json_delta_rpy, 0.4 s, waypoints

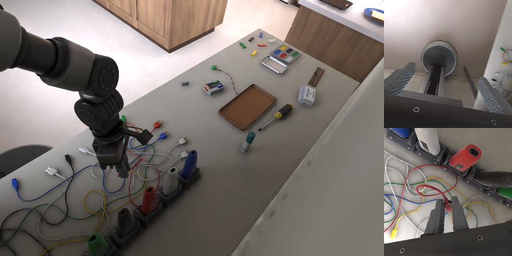R 269 -643 134, 5 -23 -97, -67 -73 14, 14. L 384 -42 442, 0 0 -100, 0 -100 0, 110. Camera 117 -958 735, 50 40 -77, 74 -66 13

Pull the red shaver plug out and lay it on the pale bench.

{"right": {"position": {"x": -3.6, "y": 24.7, "z": -54.8}, "rotation": {"roll": 14.6, "pitch": 8.3, "yaw": 13.0}, "grip": 0.09}, "left": {"position": {"x": 0.5, "y": 0.0, "z": -0.2}}}
